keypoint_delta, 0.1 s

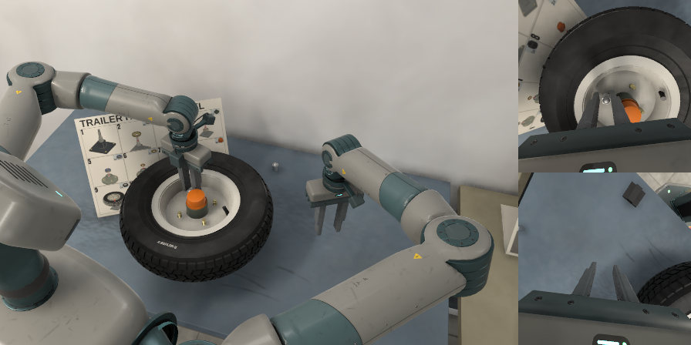R 181 928 702, 0 100 0, -98 0 -22, 39. L -178 925 830, 0 100 1, 83 0 -56, 25. Base. Camera 1086, 0 72 69, 100 -1 0

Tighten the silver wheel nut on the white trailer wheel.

R500500500 L499500501511501505487501494 B500500500
